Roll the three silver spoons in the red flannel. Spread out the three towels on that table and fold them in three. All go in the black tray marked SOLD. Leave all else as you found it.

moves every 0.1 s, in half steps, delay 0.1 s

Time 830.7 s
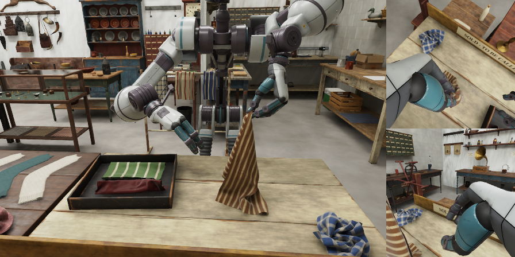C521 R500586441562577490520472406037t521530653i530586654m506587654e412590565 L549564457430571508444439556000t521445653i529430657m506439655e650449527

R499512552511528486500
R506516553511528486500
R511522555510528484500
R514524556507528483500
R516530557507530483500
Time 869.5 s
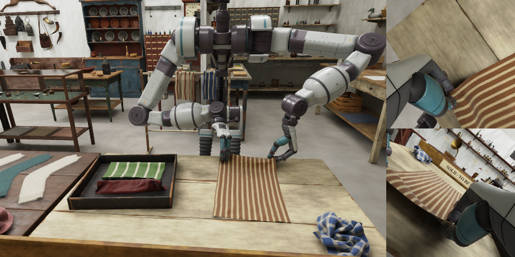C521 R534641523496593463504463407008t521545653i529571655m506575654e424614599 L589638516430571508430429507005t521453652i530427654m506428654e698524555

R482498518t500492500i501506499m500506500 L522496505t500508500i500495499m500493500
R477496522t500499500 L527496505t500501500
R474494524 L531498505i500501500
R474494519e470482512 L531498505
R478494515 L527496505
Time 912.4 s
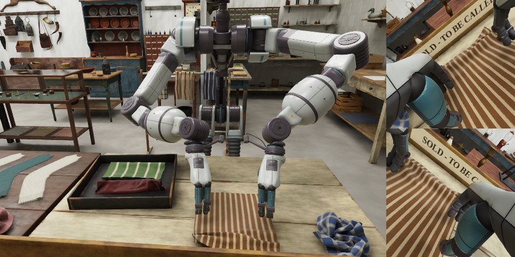C521 R506637433500600499503499400055t522520653i530596655m506596654e430591548 L557638429500600501524499597055t521480653i529405655m506404655e648522504

R500520500 L501520502
R501516502 L500516500
R501514502 L500516500
R500514500 L500514500
R499510498 L500510500
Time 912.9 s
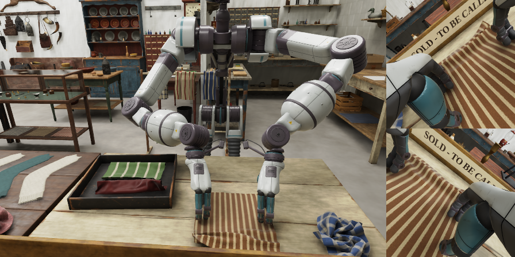C521 R506643433500600499503499400055t522520653i530596655m506596654e431592549 L557644429500600500524500597055t521480653i529405655m506404655e647525504

hold
R500506500
Ri499500500
hold
Rt500502500i500498500m500499500 Lt500497500i500502500m500502500
Rt500505500i500494500m500495500 Lt500493500i500506500m500505500
Rt500508500i500491500m500492500 Lt500490500i500509500m500509500
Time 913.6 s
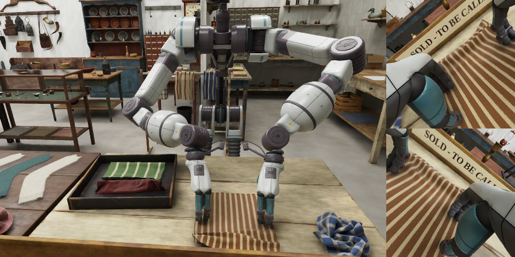C521 R506644433500600499503499400055t521520653i530596655m506596654e431592549 L557645429500600500524500597055t521480653i529405655m506405655e647526504

Rt500511500i500489500m500489500 Lt500488500i500511500m500511500
Rt501511500i500494500m500494500 Lt501496499i500503499m500501499
Rt501503500i500494500m500496500 Lt501487498i500509498m500504499
Rt501503500m500497500 Lt502479495i500514497m500506498
Rt500499500i500499500m500501500 Lt502478494i500515496m500508498
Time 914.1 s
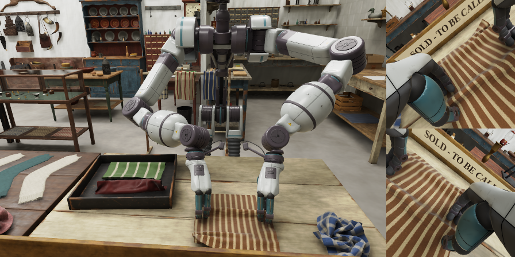C521 R506643433500600499503499400035t521530653i530586655m506585654e431593549 L557645429500600500524500597034t521469653i529415654m506413654e647526504

Rt501509498i500494498m500498499 Lt502484495i500511497m500507498
R498506501t502518496i500488497m500495499 Lt500495499i500505499m500504500
Rt502522494i500486496m500493498 Lt499503502i500500501m500501501
Rt502515496m500494499 Lt499506503i500498502
Rt500505499i500496499 Lt499506502m500500501
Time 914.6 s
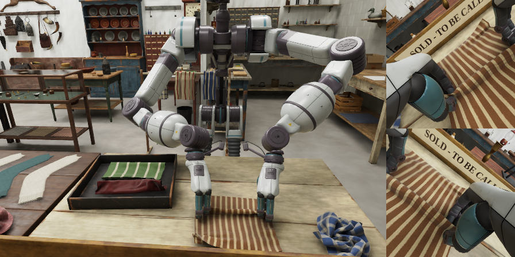C521 R506644433500600499503499400018t522541651i530576653m506581653e431593549 L557645429500600500524500597003t523449648i530429651m506422652e647526504

Rt499496502i500502501 Lt499506502i500498501
Rt499493503i500503502m500500501 Lt499505502
Rt499493503i500503502 Lt500504502i500498501m500500501
Rt499494502 Lt500503501
Ri500502501m500500501
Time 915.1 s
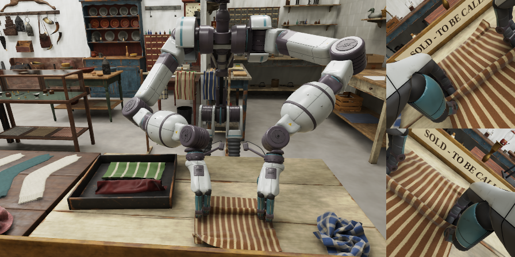C521 R506644433500600499503499400010t522545651i530573653m506577653e431593549 L557645429500600500524500597014t521458652i530426653m506422653e647526504

Rt500496501
L500504500
Rt500496502i500501501 Lt500502500
Rt500496501 Lt500502501
hold
Rt500497501
hold
Rt500503500i500497499m500498500 Lt500497500i500502500m500502500
Rt501511497i500492498m500496499 Lt501489497i500507498m500504499
Rt502519494i500487496m500493498 Lt502481494i500513496m500507498
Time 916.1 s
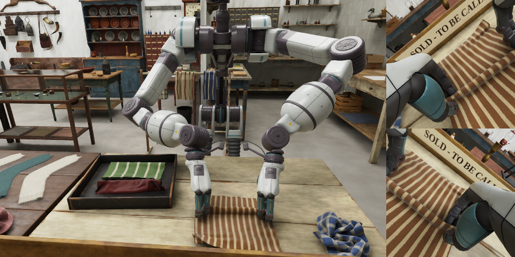C521 R506643433500600499503499400015t522541653i530575654m506577654e431592549 L557645429500600500524500597015t521459653i530425654m506422654e647526504

Rt502519494i500488496m500493498 Lt502480493i500513495m500507497
Ri500491496m500494498 L499502498i500510497m500505498
Rt501514495i499490496 Lm500504499
Rm500495499
Rt501514495i499489496 Lt502486495i499511496m500504499
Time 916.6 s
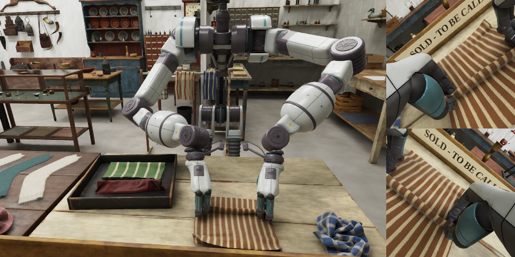C521 R506644433500600499503499400000t523550651i530569653m506570653e431593549 L557645429500600500524500597000t522450650i530431653m506429652e647526504

Li499512496
Rt502515494i500488496m500496498
Ri500487496 Lt502485495
Li500513495m501503499
R500494500 L502494499
R500484500t502516494m501497499 L502484499t502484494
